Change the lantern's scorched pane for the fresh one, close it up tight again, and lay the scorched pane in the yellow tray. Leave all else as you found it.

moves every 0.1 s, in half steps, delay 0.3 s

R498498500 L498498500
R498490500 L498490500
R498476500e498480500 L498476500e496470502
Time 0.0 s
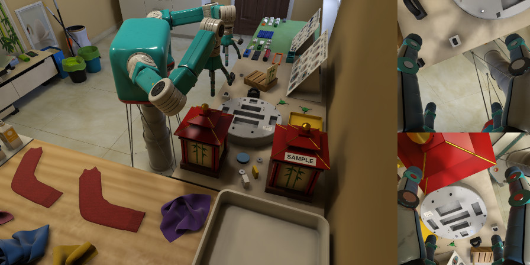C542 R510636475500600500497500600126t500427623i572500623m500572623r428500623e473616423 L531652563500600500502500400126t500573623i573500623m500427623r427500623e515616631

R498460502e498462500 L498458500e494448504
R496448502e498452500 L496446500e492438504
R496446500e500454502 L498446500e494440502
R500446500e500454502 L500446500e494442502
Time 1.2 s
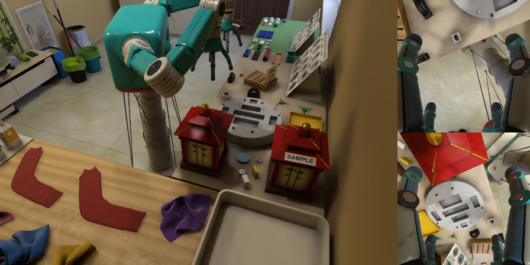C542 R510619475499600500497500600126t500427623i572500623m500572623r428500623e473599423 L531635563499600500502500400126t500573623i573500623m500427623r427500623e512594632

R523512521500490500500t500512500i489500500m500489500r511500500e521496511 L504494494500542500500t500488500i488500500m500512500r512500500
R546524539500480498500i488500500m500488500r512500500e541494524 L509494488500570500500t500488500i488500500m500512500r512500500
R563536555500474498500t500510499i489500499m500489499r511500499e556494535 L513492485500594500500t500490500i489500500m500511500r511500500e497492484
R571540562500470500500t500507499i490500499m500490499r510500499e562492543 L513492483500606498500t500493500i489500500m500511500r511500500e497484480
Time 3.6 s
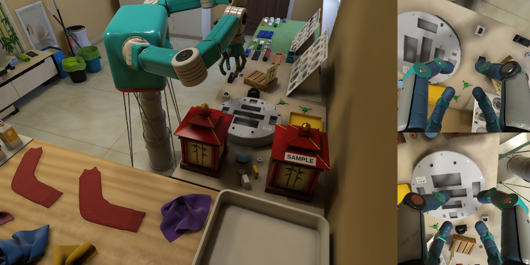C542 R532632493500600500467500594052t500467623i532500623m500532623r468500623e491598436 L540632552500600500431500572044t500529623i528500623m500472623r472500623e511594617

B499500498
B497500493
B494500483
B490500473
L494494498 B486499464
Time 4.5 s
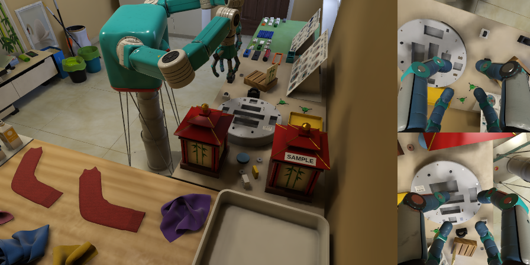C542 R522632487500600500473500596052t500467623i533500623m500533623r467500623e478597433 L535632546500600500435500576046t500530623i530500623m500470623r470500623e510594612

R498498498 L496496500 B471495412
B469494402
R496496500 L498496498 B468493396
B467491393
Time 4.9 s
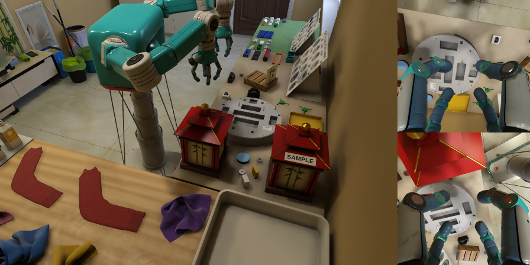C542 R502632477500600500486500599053t500467623i533500623m500533623r467500623e451597429 L522632533500600500447500585046t500530623i530500623m500470623r470500623e506594602

B466489391
B466487392
B467484393
B468482395
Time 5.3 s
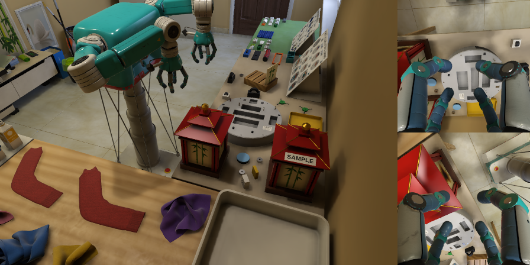C542 R468632465500600500508500600053t500467623i533500623m500533623r467500623e408597430 L500632516500600500467500594046t500530623i530500623m500470623r470500623e500594587

B470480398
R500496500 B473478402
B476476406
B479475413
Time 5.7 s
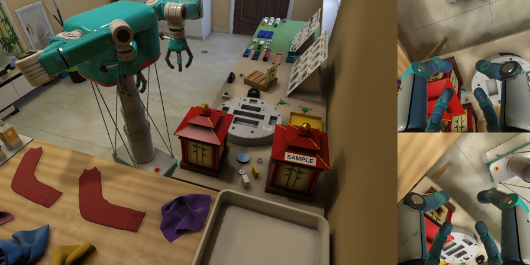C542 R431632461500600500531500595053t500467623i533500623m500533623r467500623e365597441 L474632503500600500490500599046t500530623i530500623m500470623r470500623e490594572

R502498500 B483473419
B486472426
B489471434
R502498500 B492470443
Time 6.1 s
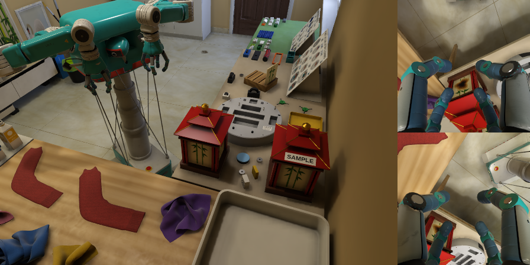C542 R400632465500600500549500587053t500467623i533500623m500533623r467500623e332597457 L451632497500600500509500600046t500530623i530500623m500470623r470500623e480594562

B495468454
B499467467
L502498502 B506466484
R502498498 B517465508
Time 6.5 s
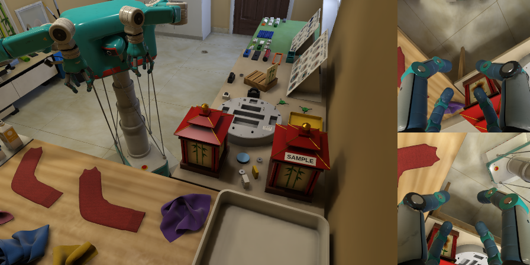C542 R383632468500600500559500581053t500467623i533500623m500533623r467500623e314597469 L437632495500600500521500598046t500530623i530500623m500470623r470500623e474594555

L504498498500498500500 B529465534
R510500495 L510500495 B538467548
B547468557
R500496500 B555471563
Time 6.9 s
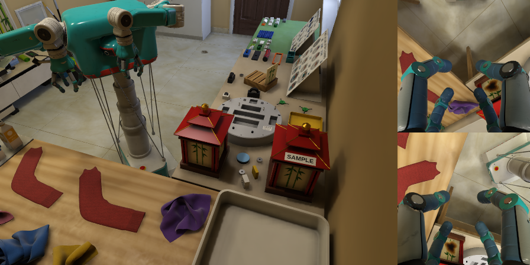C542 R374632467501600499566500575053t500467623i533500623m500533623r467500623e306597473 L430631489500600500529500596046t500530623i530500623m500470623r470500623e473594545

R502496500500498500500 B561474567
L504498500 B565476571
B566479572
B565482569
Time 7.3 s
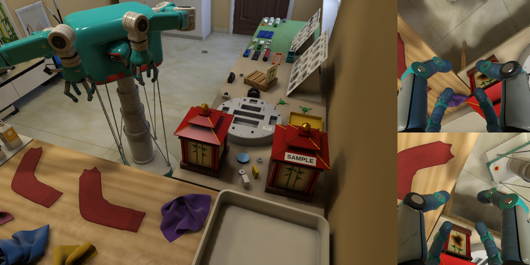C542 R394632450500600500560500580053t500467623i533500623m500533623r467500623e325598452 L448631476500600500521500598046t500530623i530500623m500470623r470500623e486594536

R500498502 B561484565
B556487561
B549489556
B539490550
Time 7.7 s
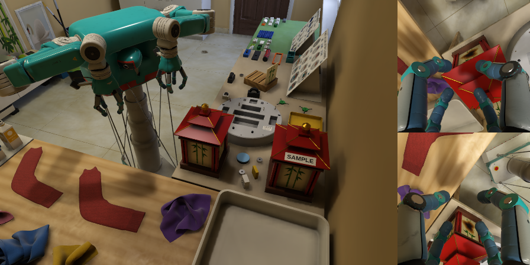C542 R426632429500600500549500587053t500467623i533500623m500533623r467500623e357597422 L476632462500600500509500600046t500530623i530500623m500470623r470500623e506594526

B529491543
B517492535
hold
R496496504
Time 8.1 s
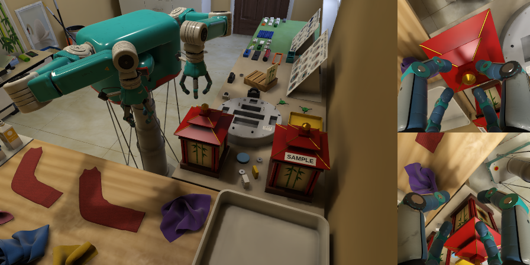C542 R450632416500600500541500591053t500467623i533500623m500533623r467500623e381597404 L497632453499600500500500600046t500530623i530500623m500470623r470500623e520594520

R494496500500502500500 L494498500
hold
hold
hold
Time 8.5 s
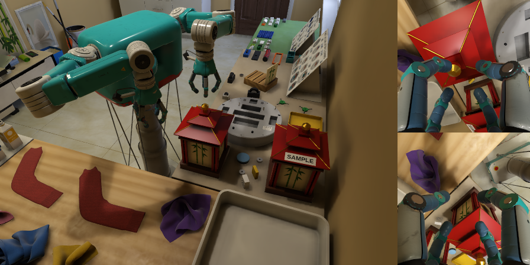C542 R459632416500600500535500594053t500467623i533500623m500533623r467500623e391597399 L503631456500600500494500600046t500530623i530500623m500470623r470500623e523594523

hold
hold
R498498502
R500498502 B500500500
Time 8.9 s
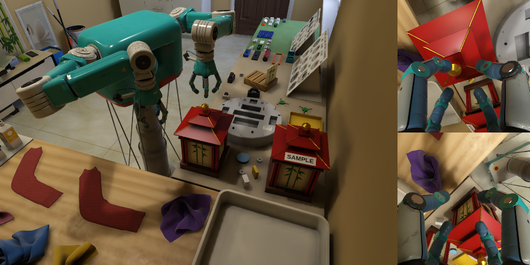C542 R459632415500600500536500593053t500467623i533500623m500533623r467500623e392597398 L504632455500600500494500600046t500530623i530500623m500470623r470500623e523594523

L498500498500502500500
L494506492500506500500
R498496500 L497518482500512500500
L497530474500518500500
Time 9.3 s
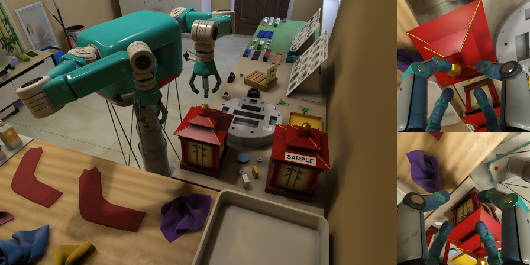C542 R459632416500600500536500593053t500467623i533500623m500533623r467500623e392598398 L504632455500600500494500600046t500530623i530500623m500470623r470500623e523594523

L495538476500516500500
R496496502 L497540488500508498500
L498534496500504498500
L498526500
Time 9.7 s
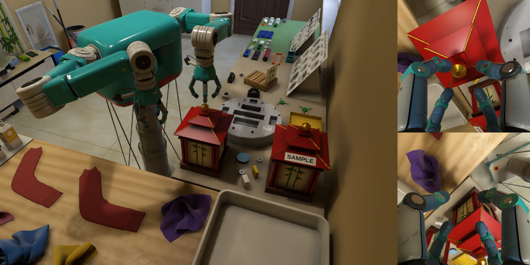C542 R459632415500600500536500593053t500467623i533500623m500533623r467500623e392598398 L503636451499600500502500600046t500530623i530500623m500470623r470500623e520596521

L498512502
L498502502
hold
hold
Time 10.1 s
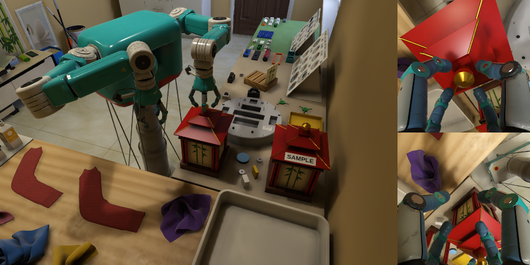C542 R459632415500600500536500593053t500467623i533500623m500533623r467500623e392598398 L503644449500600500507500600046t500530623i530500623m500470623r470500623e520600519

L500496500500496500500t500494500i495500500m500505500r505500500
L500496500500494500500t500488500i489500500m500511500r511500500
L498496502500492500500t500488500i488500500m500512500r512500500
L498496502498484500500t500488500i488500500m500512500r512500500
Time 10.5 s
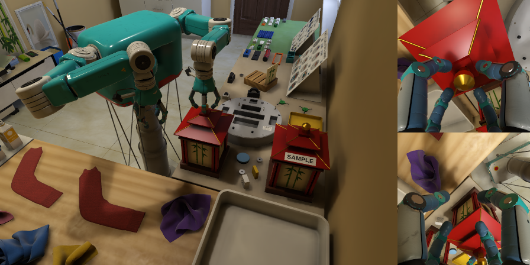C542 R459632415500600500536500593053t500467623i533500623m500533623r467500623e392598398 L503645449500600500507500600046t500530623i530500623m500470623r470500623e520601519

L498496502498446500500t500497498i495500498m500505498r505500498
L498496502500408500500t500490494i487500492m500514492r514500492
L498496500500388500500t500483489i476500485m500525484r525500484
L498494500500384500500t500480488i473500482m500528481r528500481
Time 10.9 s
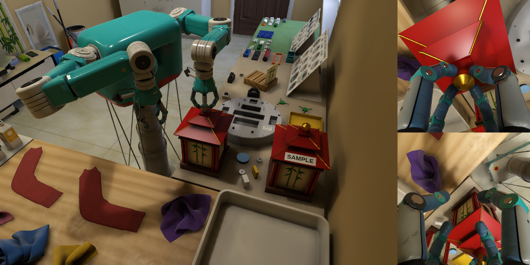C542 R459632415500600500536500593053t500467623i533500623m500533623r467500623e392598398 L503645449500600500499500600025t500519624i519500623m500480623r480500624e520601519

L498494502498382500500t500486492i482500490m500519489r520500489
L498494502498382500500t500485492i480500489m500521488r522500488
L498494502498384500500t500487493i483500491m500518490r519500490
L498494502498384500500
